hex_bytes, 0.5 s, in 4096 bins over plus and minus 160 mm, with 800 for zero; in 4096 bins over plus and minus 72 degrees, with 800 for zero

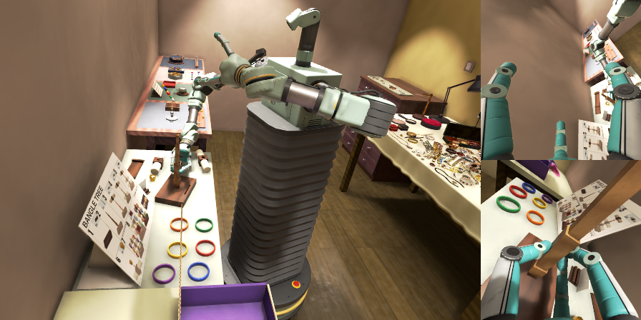R -211 764 1195, -14 28 -95, -99 -9 11, 11, tips 0 -25 146, 4 6 146, -6 6 141. L -39 221 954, -47 7 88, 82 40 41, 142, tips 0 82 147, 71 -41 147, -71 -41 147. Base. Camera 890, 6 49 87, 99 -11 0

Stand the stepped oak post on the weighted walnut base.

7687F182C800800800D1D800800800800800800800800800800800800800800800000800800800800800800800800800800800800
